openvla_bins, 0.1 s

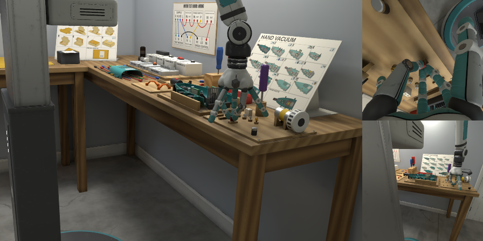R 163 -16 1175, -4 96 27, -46 -26 85, 4, tips 0 -9 147, 100 -32 140, 7 9 147, -6 9 147, -101 -33 139. Base. Camera 1179, 4 -96 -27

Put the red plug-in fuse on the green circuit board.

128 120 126 129 133 130 0 128 128 128 128 128 128 128 128 128 128 128 128 128 128 128 128 128 128
